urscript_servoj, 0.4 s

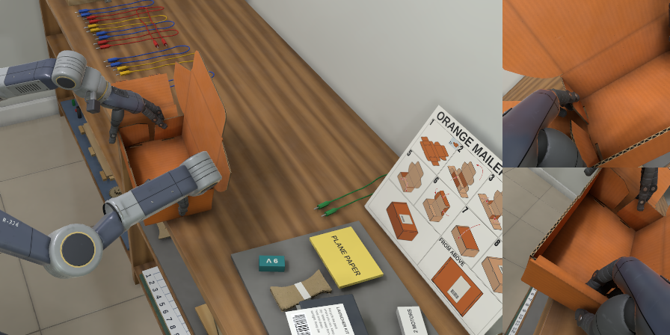R joints 13 63 -54 40 81 -76 -72, 609 -65 830, 0 0 -100, 8 100 0, 4, tips 16 42 122, 21 60 124, 4 61 123, -12 62 121, -28 61 109. L joints 41 48 -66 97 24 -78 33, 567 166 895, 7 0 -100, -100 5 -7, 96, tips 15 8 124, 20 -123 116, 4 -118 121, -12 -114 118, -28 -112 97. Torso joints 556. Base. Camera 272 -1129 1925, 33 68 -65, 92 -40 4
servoj([0.2349, 1.0950, -0.9426, 0.7027, 1.4142, -1.3218, -1.2550]) # right
rq_move(244) # right
set_thumb([0.016, 0.042, 0.122]) # right
set_index([0.021, 0.060, 0.124]) # right
set_middle([0.004, 0.061, 0.123]) # right
set_ring([-0.012, 0.062, 0.121]) # right
set_little([-0.028, 0.061, 0.109]) # right
servoj([0.7187, 0.8319, -1.1587, 1.6975, 0.4202, -1.3533, 0.5714]) # left
rq_move(0) # left
set_thumb([0.015, 0.008, 0.124]) # left
set_index([0.020, -0.123, 0.116]) # left
set_middle([0.004, -0.118, 0.121]) # left
set_ring([-0.012, -0.114, 0.118]) # left
set_little([-0.028, -0.112, 0.097]) # left
set_torso([0.556])
set_base([0.000, 0.000, 0.0000])

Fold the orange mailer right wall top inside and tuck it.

servoj([0.2345, 1.0957, -0.9436, 0.7023, 1.4125, -1.3210, -1.2507]) # right
rq_move(255) # right
set_thumb([0.020, 0.070, 0.107]) # right
set_index([0.020, 0.043, 0.118]) # right
set_middle([0.004, 0.053, 0.120]) # right
set_ring([-0.012, 0.059, 0.120]) # right
set_little([-0.028, 0.060, 0.109]) # right
servoj([0.7668, 0.9073, -1.1215, 1.7069, 0.6679, -1.2907, 0.3168]) # left
set_thumb([0.015, 0.007, 0.125]) # left
set_index([0.016, -0.123, 0.115]) # left
set_middle([0.009, -0.116, 0.121]) # left
set_base([0.000, 0.000, 0.0001])
